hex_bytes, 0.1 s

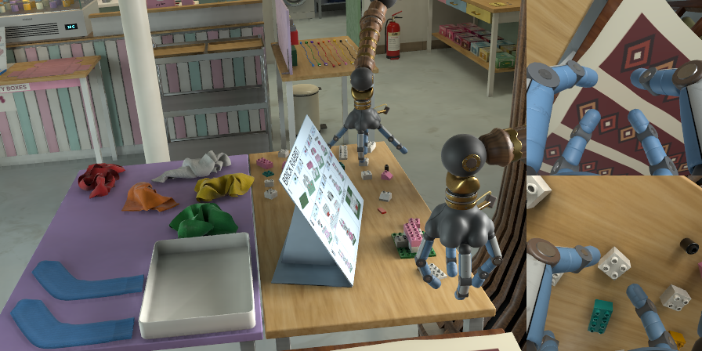R 298 868 2063, 0 100 0, -26 0 -96, 54, tips 0 -36 179, 146 0 158, 0 37 178, -143 0 161. L 344 750 1070, 0 100 0, 100 0 -9, 60, tips 0 40 179, 40 0 179, 0 -40 179, -40 0 179. Base. Camera 909, -3 41 91, 100 8 0

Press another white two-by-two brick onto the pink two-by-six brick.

7FD7FE844800800800C418008188008008008008007ED800800800800800800800800800800B0E800800800800800800800800800800800800800800800
